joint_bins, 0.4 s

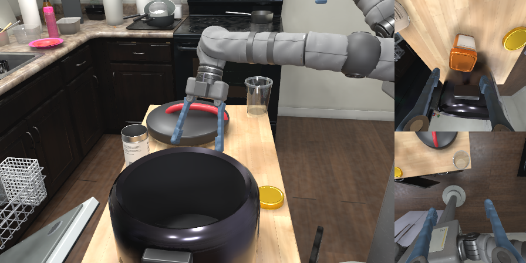R joints 148 48 -99 104 -103 148 -172, 340 -240 1340, 0 0 -100, -10 -100 0, 124. L joints 103 1 -117 34 -124 106 -122, 765 196 1068, 24 44 -87, -88 48 0, 105. Camera 803 997 1543, -4 -88 -48, -100 7 -3

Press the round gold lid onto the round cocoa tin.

128 128 128 128 128 128 128 255 130 127 127 125 129 130 124 217
